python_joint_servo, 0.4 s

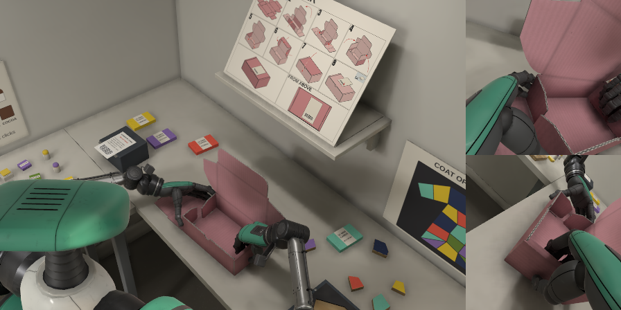R joints 54 41 -50 92 90 -70 -52, 505 -95 832, 1 9 -100, 7 99 9, 14, tips 18 34 122, 24 64 126, 5 62 125, -12 60 122, -27 60 109. L joints 48 51 -57 86 127 -34 -5, 550 104 839, -19 -86 -47, -97 22 -1, 96, tips 15 23 117, 21 -122 114, 4 -121 118, -12 -112 119, -28 -110 97. Torso joints 222. Base. Camera -201 -534 1972, 60 42 -68, 57 -82 0
right.servo_j([0.948, 0.715, -0.867, 1.611, 1.573, -1.221, -0.909])
right.gripper.move(0.014)
right.move_thumb(0.018, 0.034, 0.122)
right.move_index(0.024, 0.064, 0.126)
right.move_middle(0.005, 0.062, 0.125)
right.move_ring(-0.012, 0.060, 0.122)
right.move_little(-0.027, 0.060, 0.109)
left.servo_j([0.840, 0.888, -0.989, 1.502, 2.225, -0.592, -0.079])
left.gripper.move(0.096)
left.move_thumb(0.015, 0.023, 0.117)
left.move_index(0.021, -0.122, 0.114)
left.move_middle(0.004, -0.121, 0.118)
left.move_ring(-0.012, -0.112, 0.119)
left.move_little(-0.028, -0.110, 0.097)
torso.move(0.222)
base.move(0.000, 0.000, 0.000)

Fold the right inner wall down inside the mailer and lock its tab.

right.servo_j([0.971, 0.697, -0.903, 1.603, 1.514, -1.238, -0.866])
right.gripper.move(0.000)
right.move_thumb(0.017, 0.051, 0.117)
right.move_index(0.021, 0.052, 0.122)
right.move_middle(0.004, 0.057, 0.124)
right.move_ring(-0.012, 0.057, 0.121)
right.move_little(-0.027, 0.059, 0.109)
left.servo_j([0.841, 0.888, -0.992, 1.501, 2.223, -0.588, -0.071])
left.move_thumb(0.014, 0.017, 0.119)
left.move_index(0.021, -0.116, 0.118)
left.move_middle(0.003, -0.112, 0.121)
